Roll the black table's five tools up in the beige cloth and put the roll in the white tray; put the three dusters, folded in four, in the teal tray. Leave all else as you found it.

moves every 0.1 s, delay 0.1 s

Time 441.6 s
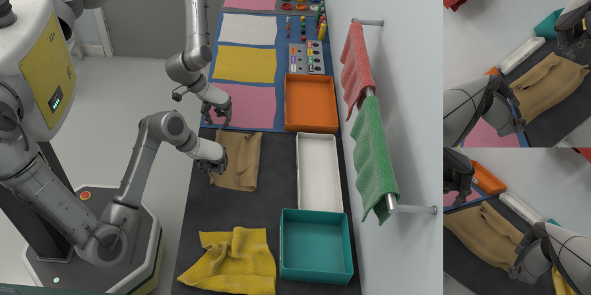C550 R497748431502600500600498496017t515527634i516574635m507547580r489544571e428735364 L500748478502600500402502519018t515474634i517426636m507453580r489456571e473656560

hold
hold
L500499499
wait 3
R499500500 L499501499
R499502500 L499502499
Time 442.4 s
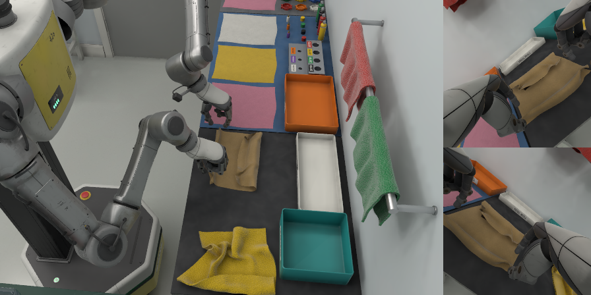C550 R497748431502600500600498496017t515527634i516574635m507547580r489544571e428735364 L501748478502600500402502519018t515474634i517426636m507453580r489456571e473656560

R499506500 L499506499
R499510500 L499509499
R500512501 L498512498
R500512501 L498512498
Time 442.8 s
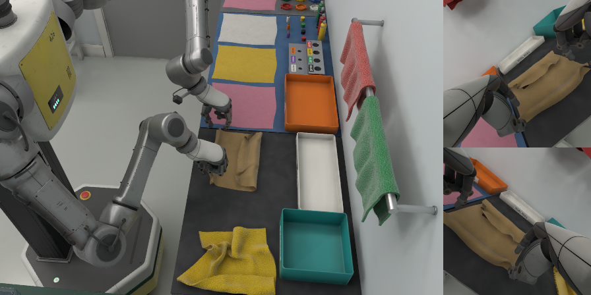C550 R497752431502600500600498496017t515527634i516574635m507547580r489544571e426736364 L501751477502600500402502519018t515474634i517426636m507453580r489456571e474659559

R499511501 L499511498
R499510500 L499510499
R499508499 L499509500
R499506499 L499507500
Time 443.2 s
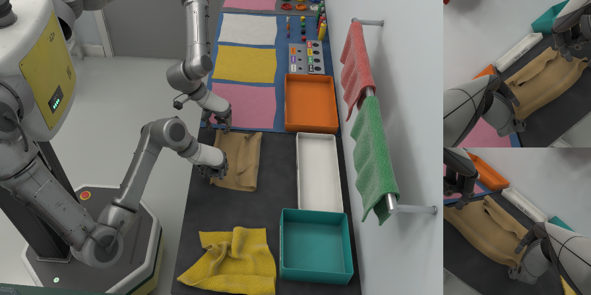C550 R497756432502600500600498496017t515527634i516574635m507547580r489544571e424737364 L500756477502600500402502519018t515474634i517426636m507453580r489456571e474662558

R499504500 L499504499
hold
L499500499
hold
